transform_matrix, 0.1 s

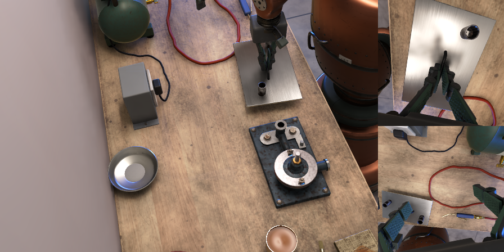R 573 -276 259, 0 0 -100, 0 -100 0, 138. L 456 -49 70, 1 -1 -100, 88 -47 1, 7. Camera 1072 663 1146, -23 -51 -83, -82 55 -12
right matrix: 1.000 0.000 -0.002 0.573 0.000 -1.000 0.002 -0.276 -0.002 -0.002 -1.000 0.259; gripper: 0.138
left matrix: 0.470 0.882 0.008 0.456 0.882 -0.470 -0.006 -0.049 -0.002 0.010 -1.000 0.070; gripper: 0.007

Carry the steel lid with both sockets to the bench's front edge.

right matrix: 1.000 0.000 -0.001 0.574 0.000 -1.000 0.001 -0.276 -0.001 -0.001 -1.000 0.259
left matrix: 0.480 0.877 -0.004 0.432 0.877 -0.480 0.000 -0.048 -0.002 -0.004 -1.000 0.049; gripper: 0.000
